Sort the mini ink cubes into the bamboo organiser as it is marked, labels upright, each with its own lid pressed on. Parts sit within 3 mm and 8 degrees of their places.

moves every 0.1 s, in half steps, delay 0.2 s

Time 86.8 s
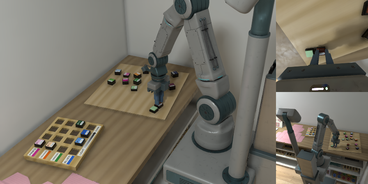C533 R510716556500600500565500576020e537586514

R500490500
hold
hold
hold
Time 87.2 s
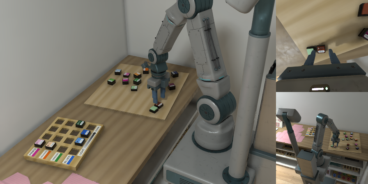C533 R511713556500600500565500576046e539584511

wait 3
R500500500500504500500
R500500500501510502500
R500500500501526502500
R500500500500542500500
R497500499500558500500
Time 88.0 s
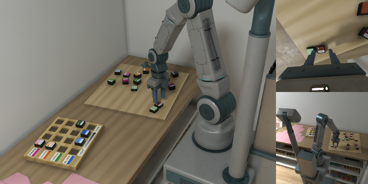C533 R511713556500600500568500574046e539584511

R497500499500566500500
R499500498500568500500
R500500500500570500500
R500502500500570500500
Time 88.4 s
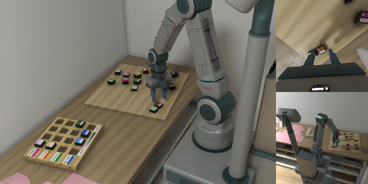C533 R510713556500600500590500543046e538584510

R499500498500570500500
R499500498500570500500
R500500500500568500500
R500500500501566502500
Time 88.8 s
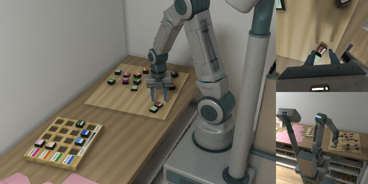C533 R510713556500600500600500501046e536584509

R497500499501564502500
R499500498500552500500
R500500500500536500500
R500500500500518500500
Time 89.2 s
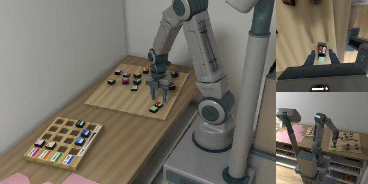C533 R510713556500600500586500449046e535585508

hold
hold
R500500500500500500500
R500500500
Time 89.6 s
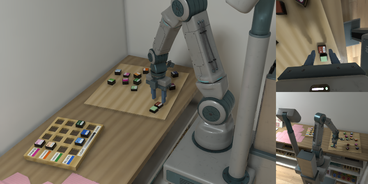C533 R510713556500600500576500435046e534585507

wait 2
R500512500
R502524499
R502530499
R501528502500502500500
R500522500
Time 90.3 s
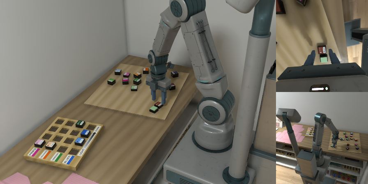C533 R510715555500600500576500435046e532586509

R500516500
hold
hold
hold
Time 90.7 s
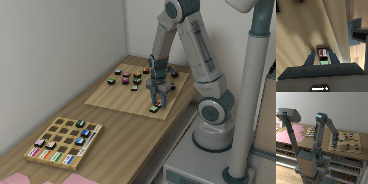C533 R510720556500600500575500434046e529587512

R500500500500500500474
hold
hold
hold
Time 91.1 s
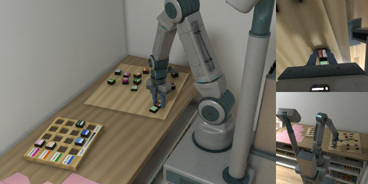C533 R510721556500600500575500434032e529587512

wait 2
R500486500
R500472500
R500460500
R500456504
R501456523
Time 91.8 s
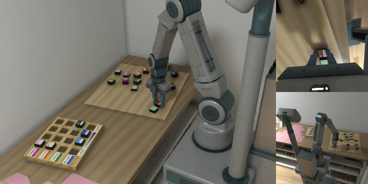C533 R510718556500600500575500434032e531586510

R502462545
R503476577500502500500
R503490603
R505500618500504500500
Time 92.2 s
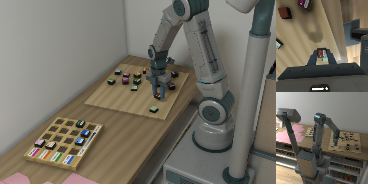C533 R510709560500600500576500434032e535584507

R505502622
R506506619500504500500
R505508613
R504510590
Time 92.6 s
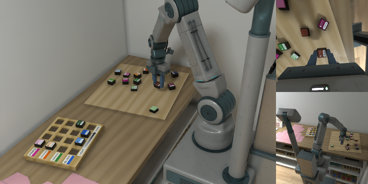C533 R511708583500600500574500433032e528590520

R501510563
R501506532503502501500
R501504513
hold
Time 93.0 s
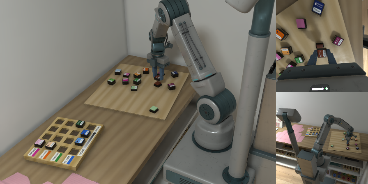C533 R512710601500600499573499432032e524598533

hold
hold
hold
hold
hold
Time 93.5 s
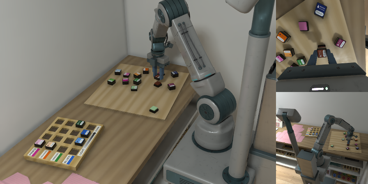C533 R512710603500600500572500431032e524599534

hold
R497508499
R497518497
R497526497500498500500
R497526499
R499524498
R499520498
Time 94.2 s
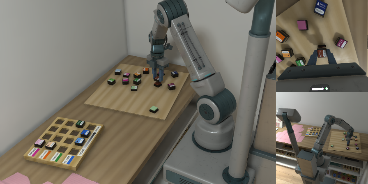C533 R511713603500600500573500432032e523600535

R499514498
R500512500
hold
hold
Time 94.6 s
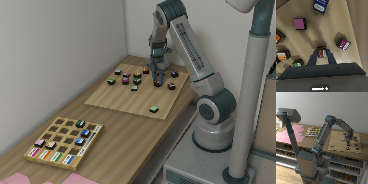C533 R511717603500600500573500432032e522602537

R500510500
R500516500
R500522500
R500526500
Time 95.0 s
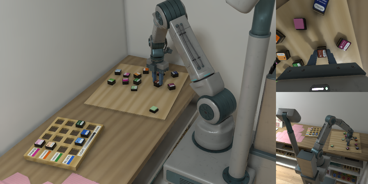C533 R511718603500600501573501432032e522602537

hold
hold
R500510500
R500500500
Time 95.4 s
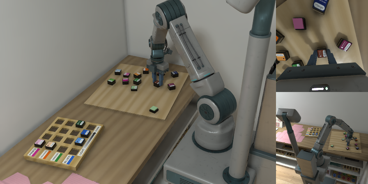C533 R511719603499600500573501432032e522603537

R500488500
R502474499
R502464499
R500466500
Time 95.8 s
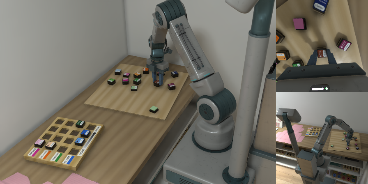C533 R511718603500600500573500432032e522602537

R498474501
R500482500
hold
R500496500
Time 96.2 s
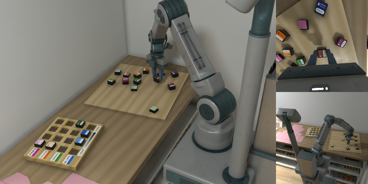C533 R511711603500600500573500432032e523599534

hold
hold
R494494496
R484490487500498500500
R460484467500496500500
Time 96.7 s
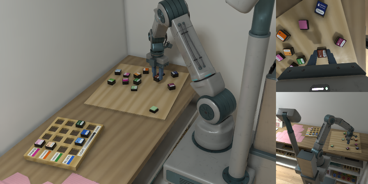C533 R511710603500600500573500432032e524599533

R435480450500492500500
R412480433499490498500
R399484424499488498500
R395492419500486500500
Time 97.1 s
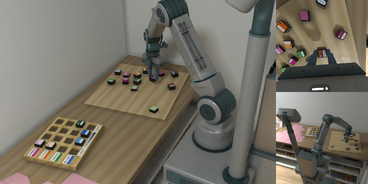C533 R504708597500600500575500434032e522597528

R394496417498486501500
R395498419498488501500
R393500420500488500500
R393500418501486502500
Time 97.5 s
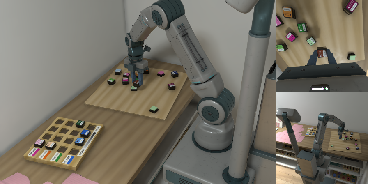C533 R485705583500600500580500440032e517595518

R394500417501486502500
R395500419498488501500
R393500420500488500500
R393500420500486500500
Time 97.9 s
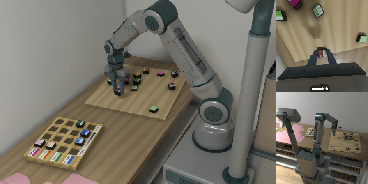C533 R461705564500600500586500449032e510596510

R395502419500486500500
R395504419498488501500
R395508419499488503500
R398512420501488502500
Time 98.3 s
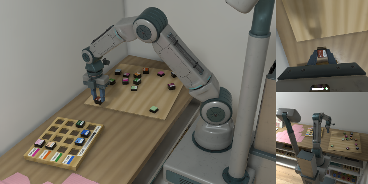C533 R439705547501600500590499457032e500601504

R405516426500488500500
R422518440500490500500
R446516460499494503500
R473510479499496503500
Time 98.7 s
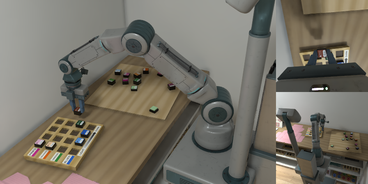C533 R420707532501600500593500464032e490610498

R491504493
R497502499
hold
hold
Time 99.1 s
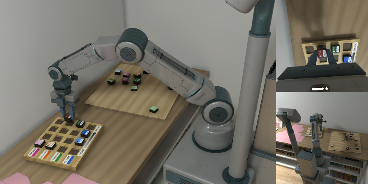C533 R410710525500600500595500469032e485615497

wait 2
R502508499
R501518497
R501522497502502499500
R499520498
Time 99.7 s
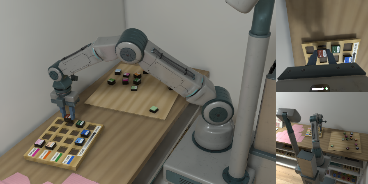C533 R410711525500600500595500468032e485615497

R500518500500500500500
R500516500
R501512502
R500508500
